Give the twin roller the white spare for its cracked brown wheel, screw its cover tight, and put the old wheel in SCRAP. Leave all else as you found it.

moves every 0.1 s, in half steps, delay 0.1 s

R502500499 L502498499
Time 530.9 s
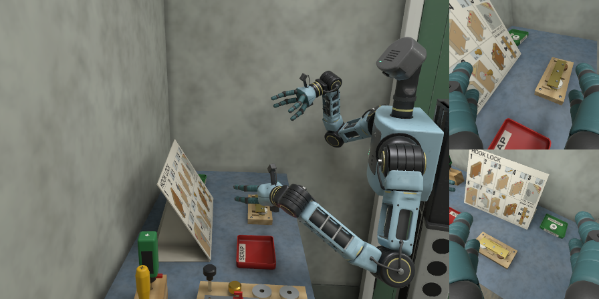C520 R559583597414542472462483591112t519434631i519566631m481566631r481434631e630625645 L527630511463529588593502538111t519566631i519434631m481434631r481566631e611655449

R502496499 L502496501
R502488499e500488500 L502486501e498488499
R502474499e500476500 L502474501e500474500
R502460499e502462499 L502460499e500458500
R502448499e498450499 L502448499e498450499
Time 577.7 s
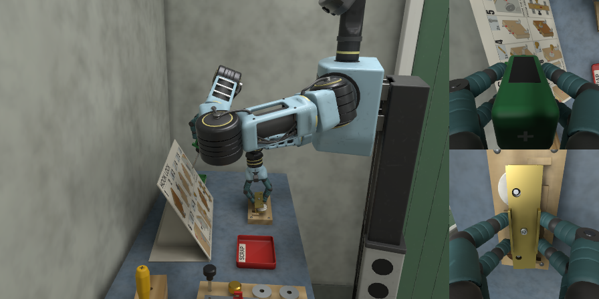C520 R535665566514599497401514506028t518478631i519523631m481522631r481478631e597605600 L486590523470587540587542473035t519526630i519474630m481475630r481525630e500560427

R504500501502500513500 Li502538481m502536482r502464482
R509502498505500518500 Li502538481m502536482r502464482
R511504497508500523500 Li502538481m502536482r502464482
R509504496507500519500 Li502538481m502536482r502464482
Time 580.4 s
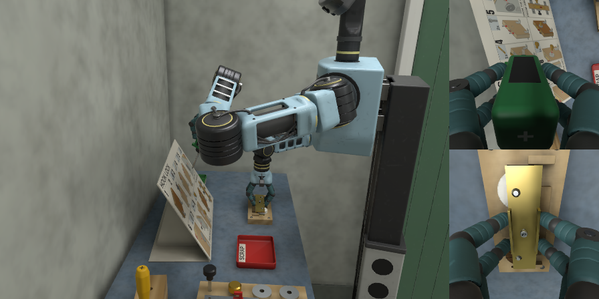C520 R536668566499600501400499506030t518477631i519523631m481523631r481477631e604604601 L486590523470587540587542473035t519526630i519474630m481475630r481524630e500560427

Rt500490500i500509500m500509500r500490500 Li502538480m502536482r502464481
Ri500509500m500509500 Li502538480m502536482r502464481
R502498501i500506500m500506500r500494500 Li502538480m502536482r502464481
Ri500502500 Li502538480m502536482r502464481
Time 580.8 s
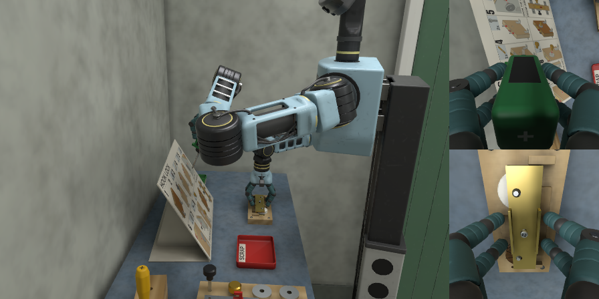C520 R536668566499600501400499506046t518469631i519531631m481531631r481470631e604604601 L486590523470587540587542473035t519526630i519474630m481475630r481524630e500560427

Li502538480m502536482r502464481
Li502538480m502536482r502464481
Li502538480m502536482r502464481
Li502538480m502536482r502464481
Li502538480m502536482r502464481
Li502538480m502536482r502464481
R501494498 L511498505501502502500i502538480m502536482r502464481
R502486499 L522502517501508504500i502538480m502536482r502464481
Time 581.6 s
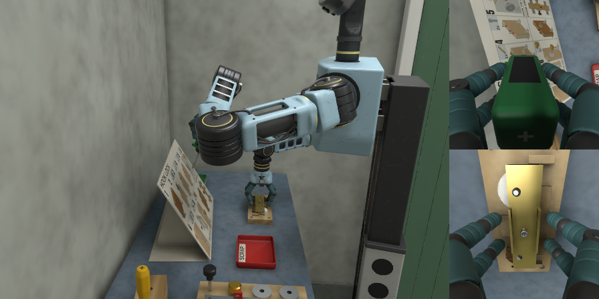C520 R536668566499600501400499506050t518467631i519533631m481533631r481467631e604604602 L486590523470587540587542473035t519526630i519474630m481475630r481524630e500560427

R501468502498500501500 L544510534502516509500i502538480m502536482r502464481
R504446509494500500500 L566518554501526513500i502538480m502536482r502464481
R504438522483500501500 L583528567497532512500i502538480m502536482r502464481
R505448535471500500500 L589536575490536505500i502538480m502536482r502464481
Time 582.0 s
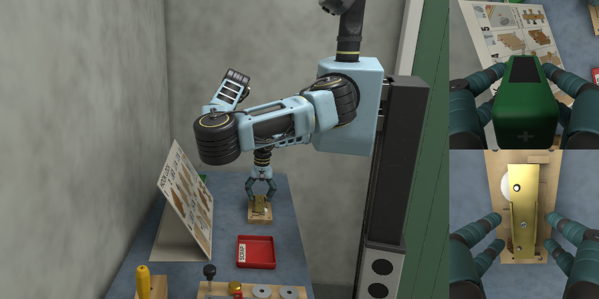C520 R536662567499600499400499506050t518467631i519533631m481533631r481467631e604603603 L494592530470585543581547465035t519526630i519474630m481475630r481524630e499561431

R505462547462500502500 L587544575485536502500i502538480m502536482r502464481
R504474551458500502500 L585550572480534496500i502538480m502536482r502464481
R504480553458500502500 L582554569477532493500i502538480m502536482r502464481
R504484551458500502500 L583554567475532493500i502538480m502536482r502464481
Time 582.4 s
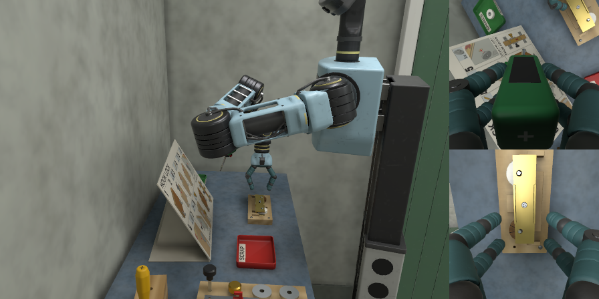C520 R537655574498597477400499506050t518467631i519533631m481533631r481467631e610596610 L509601543478589540571543444035t519526630i519474630m481475630r481525630e496564447

R505484549458500502500 L577554564473532492500i502538480m502536482r502464481
R505486549458500502500 L572554560471530492500i502538480m502536482r502464481
R503488549458500502500 L566554554470526489500i502538480m502536482r502464481
R503492549458500502500 L559554548470524489500i502538480m502536482r502464481
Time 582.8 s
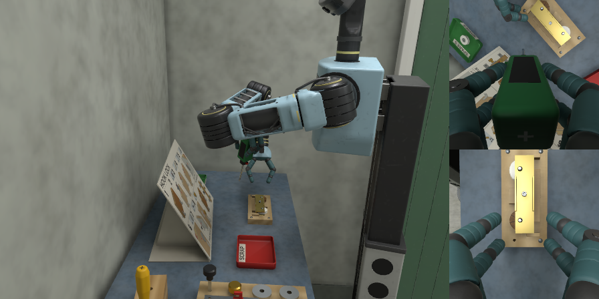C520 R538653583497588453400500506050t518467631i519533631m481533631r481467631e614591615 L522611555489596527560528425035t519526630i519474630m481475630r481524630e499565467

R503496549458500502500 L554554545468522489500i502538480m502536482r502464481
R503500549458500502500 L549552541468520489500i502538480m502536482r502464481
R505502541462500502500 L544546535470516489500i502538480m502536482r502464481
R503502532470500502500 L534536528477514493500i502538480m502536482r502464481
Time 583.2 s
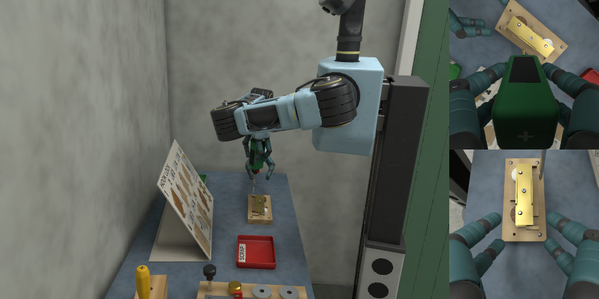C520 R538652592496573431400500506050t518467631i519533631m481533631r481467631e613591614 L532621563498600508551508414035t519526630i519474630m481475630r481524630e506567484

R503502520481500501500 L524522517485510496500i502538480m502536482r502464481
Li502538480m502536482r502464481
Li502538480m502536482r502464481
Li502538480m502536482r502464481
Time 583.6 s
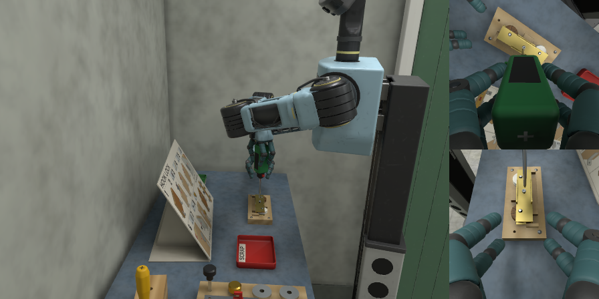C520 R538652595495564423400500506050t518467631i519533631m481533631r481467631e610593613 L536626566501600498546498411035t519526630i519474630m481475630r481524630e512568493

Li502538480m502536482r502464481
Li502538480m502536482r502464481
R502498499 L502498499i502538480m502536482r502464481
Li502538480m502536482r502464481
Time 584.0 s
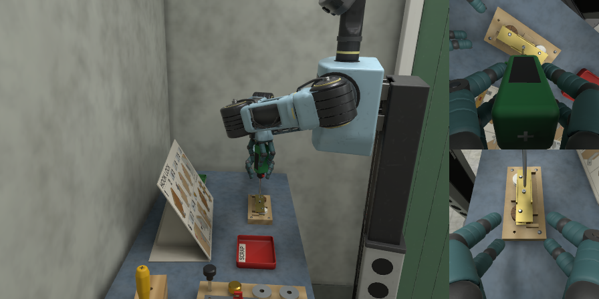C520 R538652595495564424400500506050t518467631i519533631m481533631r481467631e610593613 L536626566501600499546499411035t519526630i519474630m481475630r481524630e512568493

R501496496 Li502538480m502536482r502464481
R501496496 Li502538480m502536482r502464481
Li502538480m502536482r502464481
Li502538480m502536482r502464481
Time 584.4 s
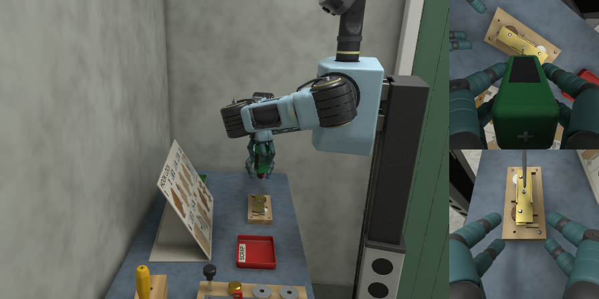C520 R538652595495564424400500506050t518467631i519533631m481533631r481467631e610593614 L536626566501600499546499411035t519526630i519474630m481475630r481524630e512568493

Li502538480m502536482r502464481
Li502538480m502536482r502464481
Li502538480m502536482r502464481
L504502495i502538480m502536482r502464481
L504508493i502538480m502536482r502464481
L504512493i502538480m502536482r502464481
L504514495i502538480m502536482r502464481
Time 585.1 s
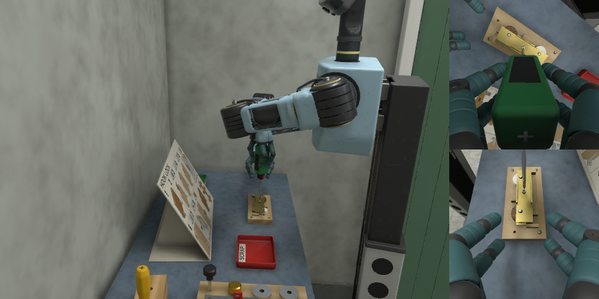C520 R538652595495564424400500506050t518467631i519533631m481533631r481467631e610593614 L536627566500600499546499411035t519526630i519474630m481475630r481524630e512568493

L503514497i502538480m502536482r502464481
L501514498i502538480m502536482r502464481
L501514498i502538481m502536482r502464481
L501516496i502538481m502536482r502464481
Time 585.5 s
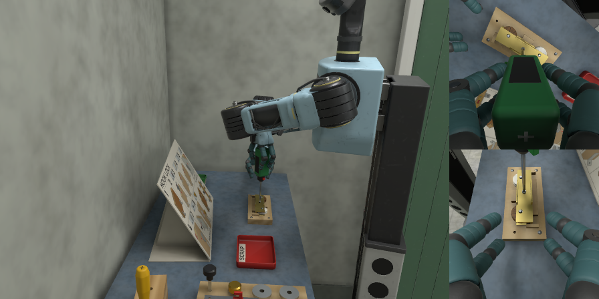C520 R538652595495564424400500506050t518467631i519533631m481533631r481467631e610593614 L536629566501600499546499411035t519526630i519474630m481475630r481524630e513569493

L501514496i502538481m502535482r502464481
L499510498t500475490i500537483m500535483r500465483
L499510498
hold
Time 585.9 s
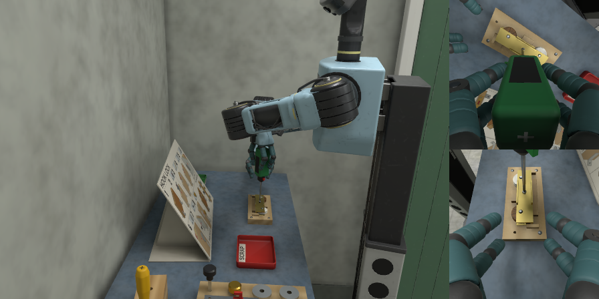C520 R538652595495564424400500506050t518467631i519533631m481533631r481467631e610593613 L536629566501600499545499411035t519526630i519474630m481475630r481524630e513569493

hold
L499512496
hold
hold
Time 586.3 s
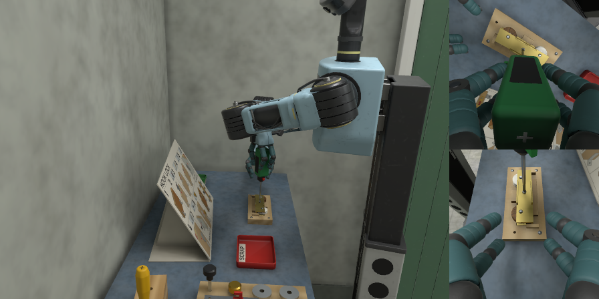C520 R538652595495564424400500506050t518467631i519533631m481533631r481467631e610593613 L536629566501600499544499410035t518526630i519475630m481475630r481523630e513569493

hold
L499510498
Li500535483m500537482r500467484
hold
L499512496
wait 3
L499510496
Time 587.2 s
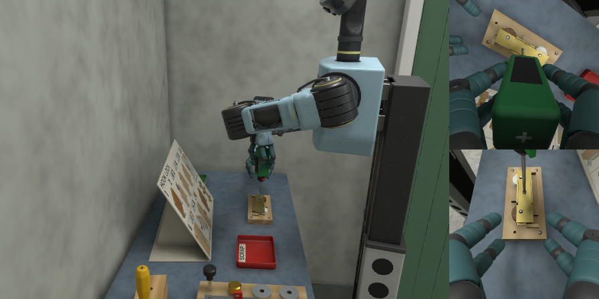C520 R538652595495564424400500506050t518467631i519533631m481533631r481467631e610593614 L536629566501600499543499410035t518526630i519475630m481474630r481523630e513569493

hold
hold
L499512496
hold
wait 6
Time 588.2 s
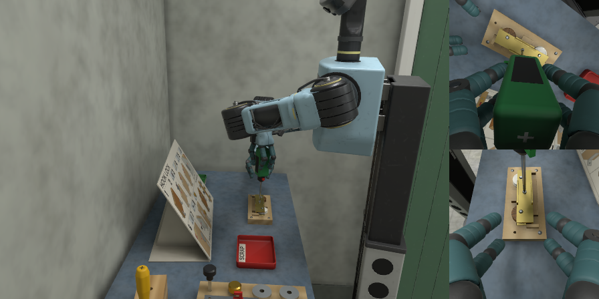C520 R538652595495564424400500506050t518467631i519533631m481533631r481467631e610593614 L536629565501600499543499410035t518527630i519475630m481475630r481523630e513569493

hold
L497506497
L497498497
L497480497
L497458495500490500500
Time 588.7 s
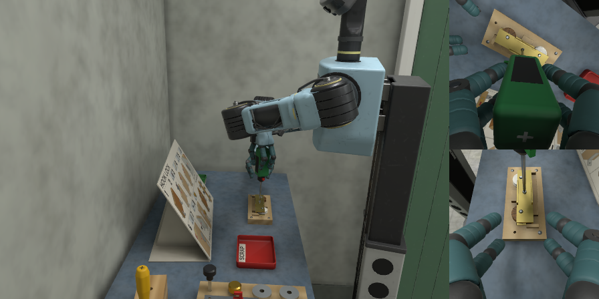C520 R538652595495564424400500506050t518467631i519533631m481533631r481467631e610593614 L536629565501600499543499410035t518527630i519475630m481475630r481523630e513569493

L489430487508488502500
R505496491 L481414474519486507500
R503492474506500500500 L466418459528484512500i500537482m500536483r500465483
R500490450515500500500 L456432450533484516500
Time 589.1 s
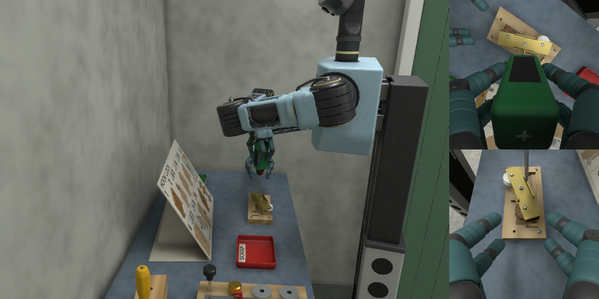C520 R538652595495564423400500506050t518467631i519533631m481533631r481467631e610593614 L534620564499600503547503412035t519526630i519474630m481476630r481523630e509565490

R496494418523500498500 L447438445535482516500
R494500390530502498500 L442440440535482516500e458492399
R495510372534502499500 L434440431533480516500
R495520372535500500500 L426442425529478515500
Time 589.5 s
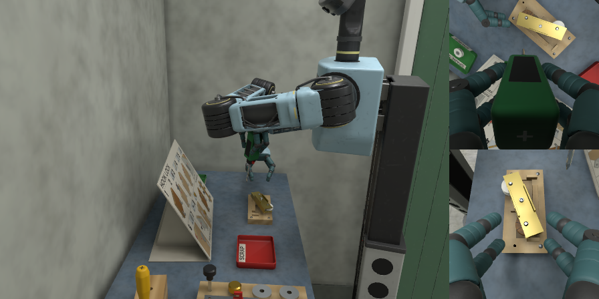C520 R537651584496573432400501506050t518467631i519533631m481533631r481467631e614593613 L525609556489596524554526420035t519526630i519474630m481476630r481524630e500562473

R496524391529500500500 L419442421527478514500
R494522419521500500500 L415444418525476513500
R497514453512502501500 L415448418521476512500
L415452418518476509500
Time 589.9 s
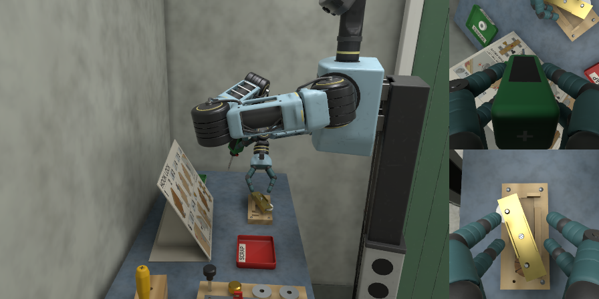C520 R536656565497585447400500506050t518467631i519533631m481533631r481467631e612597609 L511598543477589538561544434035t519526630i519474630m481476630r481524630e495560452

L414462417512476503500
L413470419505474497500
L424480430500478494500
L441486446496484493500
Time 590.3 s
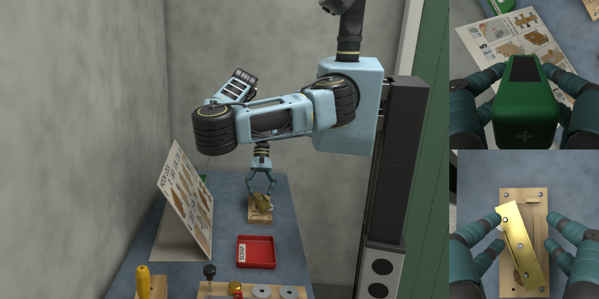C520 R536656562496586449400499507050t518467631i519533631m481533631r481467631e612598608 L495591529468585542568551448035t519526630i519474630m481476630r481524630e498557432

L468492468497490495500
R502500501
L499498496
L502498499
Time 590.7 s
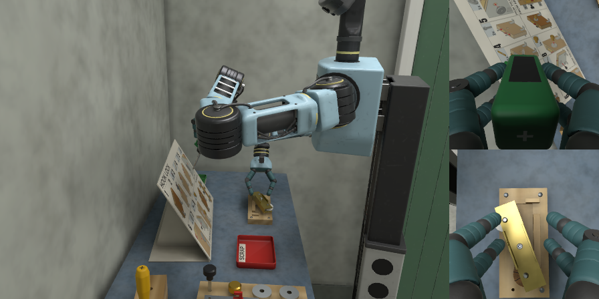C520 R536656562496586449400500507050t518467631i519533631m481533631r481467631e612598608 L487590522469587539574548452035t519526630i519474630m481476630r481524630e500556426

hold
Li501537482m501535483r501465482
hold
R502500499
R502502499 Li501538482m501535483r501465482
Li501538482m501535483r501465482
Li501537482m501535483r501465482
